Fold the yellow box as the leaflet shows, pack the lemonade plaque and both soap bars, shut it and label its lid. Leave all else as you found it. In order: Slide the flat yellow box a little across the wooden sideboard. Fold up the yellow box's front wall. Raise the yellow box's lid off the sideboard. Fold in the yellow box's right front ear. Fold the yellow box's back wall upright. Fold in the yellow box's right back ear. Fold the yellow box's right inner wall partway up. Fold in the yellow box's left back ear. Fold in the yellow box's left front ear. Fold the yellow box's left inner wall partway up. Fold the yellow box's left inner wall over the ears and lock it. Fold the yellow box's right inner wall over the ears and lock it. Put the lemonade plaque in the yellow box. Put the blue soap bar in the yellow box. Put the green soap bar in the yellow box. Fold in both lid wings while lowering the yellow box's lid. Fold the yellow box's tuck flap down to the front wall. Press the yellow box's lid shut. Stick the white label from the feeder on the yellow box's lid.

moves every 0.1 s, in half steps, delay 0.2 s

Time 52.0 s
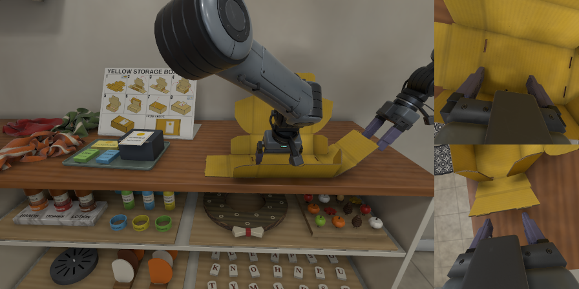C525 R621577416450587501501500600066e698464382 L546591411500588547600500499094e497499329

hold
R498502499
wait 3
R504474500499500488528 L484496506486508502460
R504446500499500475500 L468492511469518505460
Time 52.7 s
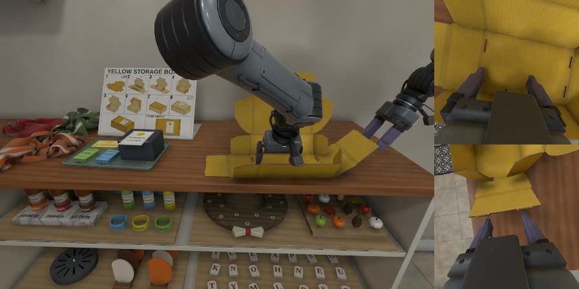C525 R621577416450587501501500600066e697464382 L546591411500588547600500499094e497499329

R488434503500500467500 L458488518463524507460
R467438500498500466500e487508542 L456488514463530507460
R439456498499500469500e462540566 L455492512471538504460
R420474502499500473500 L455494512482544500460
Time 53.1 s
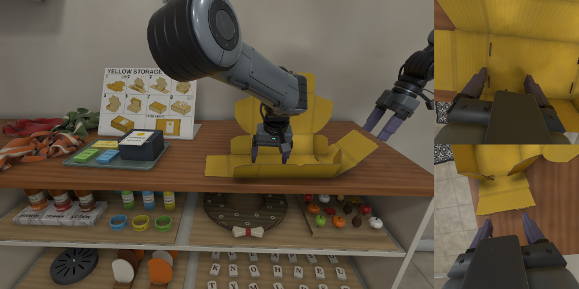C525 R620566416468595500502500600066e698461386 L540589414502596526599502484068e492502334

R405490499500500478500 L456496508490548498460
R402500502501500480500 L460498505493550497468
R400508501500500487500e382560594 L462498506494548495500
R398514500499500493500e382528599 L461498508495548496500
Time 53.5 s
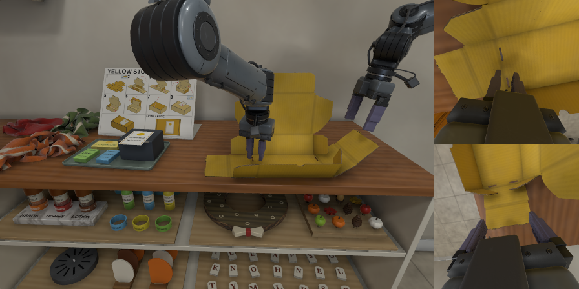C525 R602561416486599500502500600094e680477404 L530588416508599512587499451011e488501333

R401518499498498495500e384508595 L462500511498550495500
R405526499e389508571 L460500514502550492500
R425548500499500497500e415520530 L458498518504548491500
R450572498e444534496 L458498518507548490500
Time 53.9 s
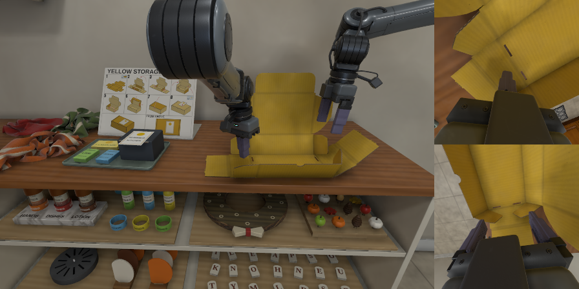C525 R580564417492600500501500600094e656481423 L521587418514599506563495423000e497502333

R474588499e473540472 L457500521510548489500
R492596498e489534468 L458500524510548487500
R501588498e491522476 L461498539510544487500
R502576501 L466496557510538487500
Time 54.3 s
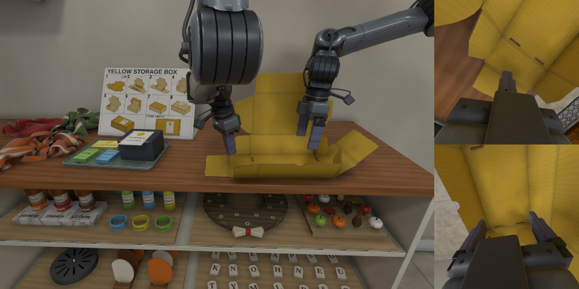C525 R570581417493600499502501600094e647489420 L511587423524597505531497405000e505506343

R502560501 L473494580513530486500
R502544501 L484496594513520486500
R500524500 L506504598511510485500e474510587
L527510584510504485500e492506567
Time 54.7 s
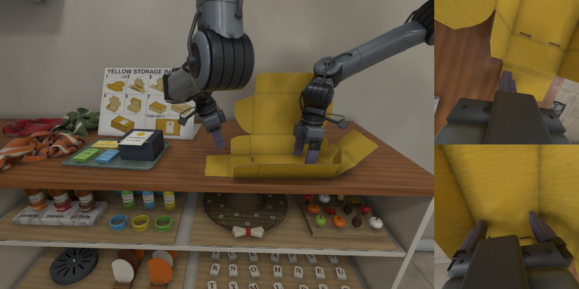C525 R571595417493600500501500600093e644491417 L504586437535593506506505400000e499511363

L544510530505500489500
L548506474503498493500
L533500436509494495500
L513490426518490500500
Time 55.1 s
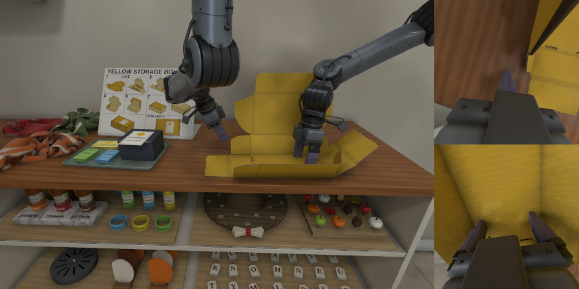C525 R571595417494600500501500600093e644492417 L512588449544589510503510401000e500511368

L515488427525488503500e549468368
L529490434529486505500e549454364
L545494446527488508500e529446374
L557496459522490515500e510446396
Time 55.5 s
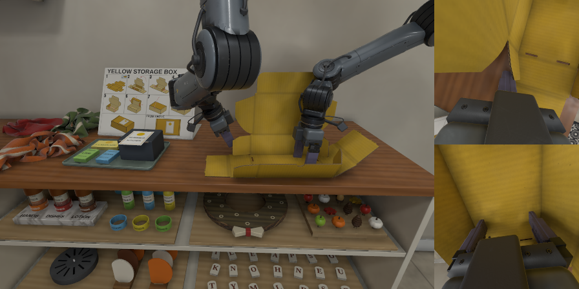C525 R571595417494600500501500600093e644492417 L517586434543586526511524404000e509505342

L572502474514494518500e499458427
L580508489506498520500e491478463
L566512505501500521500e489498495
L557514511500500518500e505508513
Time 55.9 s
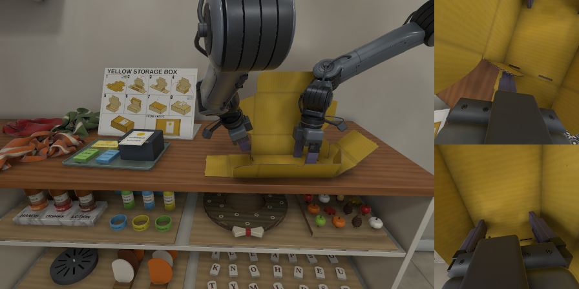C525 R571595417494600500501500600093e643492417 L530586427532586540513538408000e509497326

L535508510501500512500
hold
hold
hold
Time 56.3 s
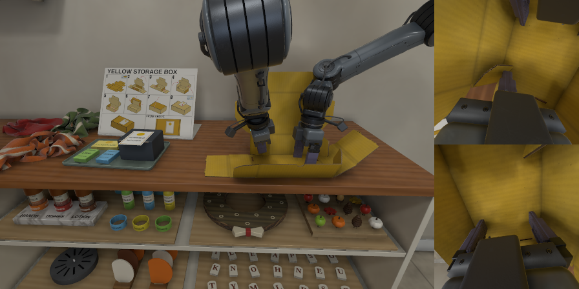C525 R571595417494600500501500600093e644492417 L540588429523588541509540409000e510498328

hold
hold
L496500500
hold
hold
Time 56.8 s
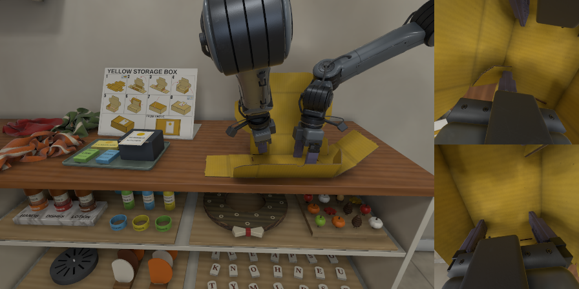C525 R571595417494600500501500600093e644492417 L540588429523588541509540409000e510498328

hold
L467496482495500496500
L435492465493502492500
L412492461494502493500
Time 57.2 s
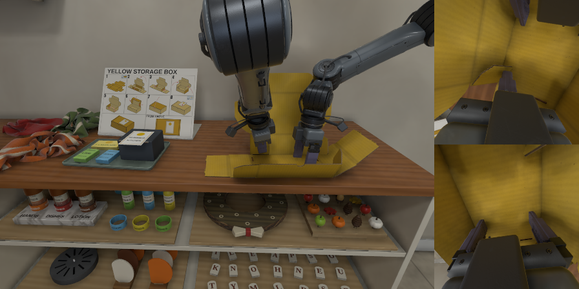C525 R571595417494600500501500600093e643492417 L538588427524589540509539408000e508497327

L404494465495502496500e458488480
L398496463495502497500e459488483
L404498454494502499500
L432500432495500502500
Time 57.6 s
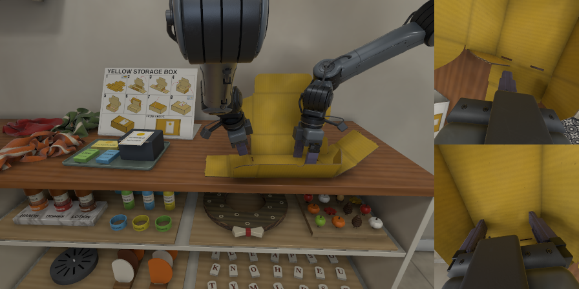C525 R571595417494600500501500600093e644492417 L517587419528589536509534407000e499494322

L460504408496500505500
L480506393497502505500e503442437
L490506396497502505500e516442443
L516510410497500507500
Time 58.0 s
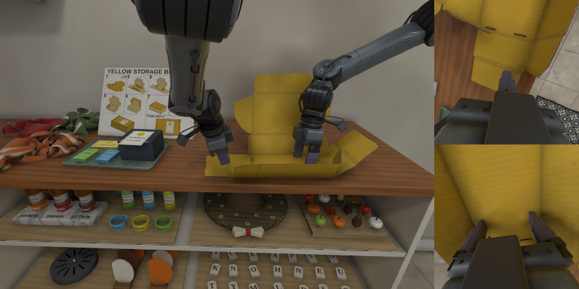C525 R571595417494600500501500600093e644492417 L507587401526591532507532405000e495485311

L540514435498500508500
L547518489499500506500
L538516540497500505500
L524498571492502503500e520544538
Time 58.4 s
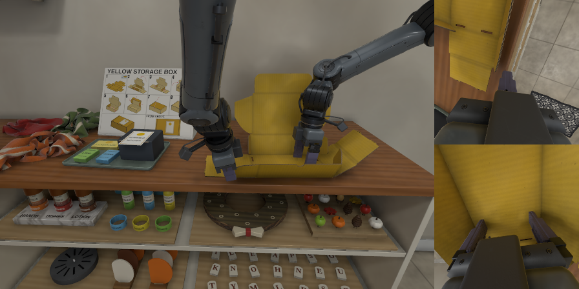C525 R571595417494600500501500600093e644492417 L513590387521593531506530405000e502478305

L517480572484504501500
L525474567478504500500
L544478556471506500500
L563484539470506503500
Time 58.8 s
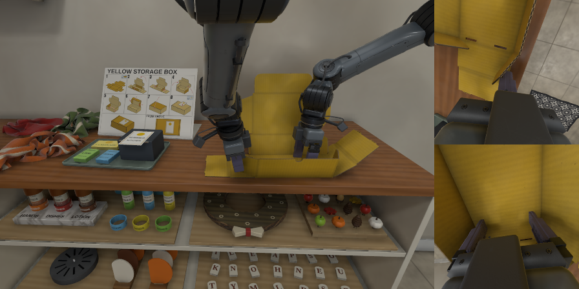C525 R571595417494600500501500600093e644492417 L519588402521596520503520402000e505488314

L573492524472506507500
L571504500478504509500
L560512486485502508500
L534510485493502506500
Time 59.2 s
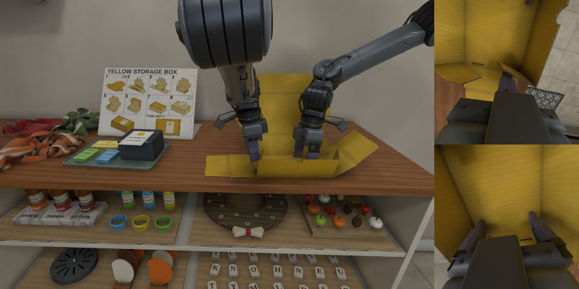C525 R571595417494600500501500600093e644492417 L534586407516599500499500400000e500498327

L508504497
L480500515501500498500
L459496529504498497500
L442492534505498498500
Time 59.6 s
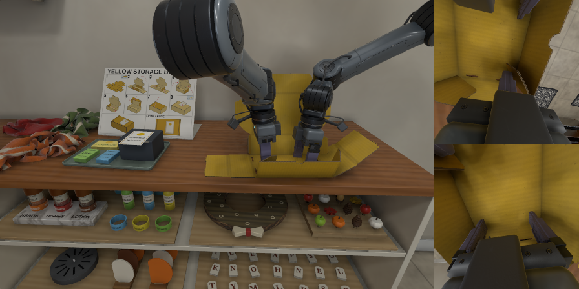C525 R571595417494600500501500600093e644492417 L537587407514599497498497400000e497500330

L429488533504500500500
L421486527503500504500
L419488521501500507500
L429494519500500509500
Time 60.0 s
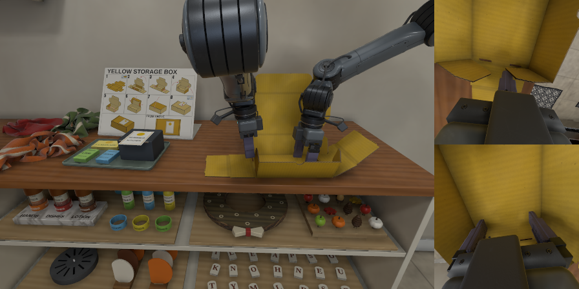C525 R571595417494600500501500600093e644492417 L523585414514599500499500400000e505499330

L444500515500500509500
L467502509
hold
hold
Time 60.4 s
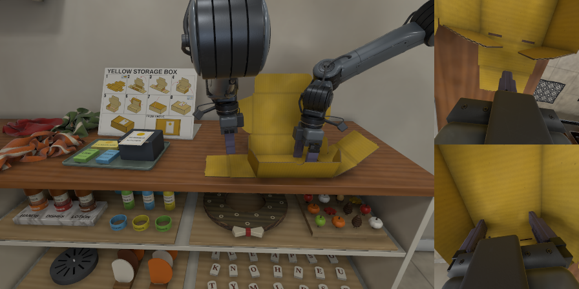C525 R571595417494600500501500600093e644492417 L511584417509600500499501400000e504501332

hold
hold
hold
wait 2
Le480504504
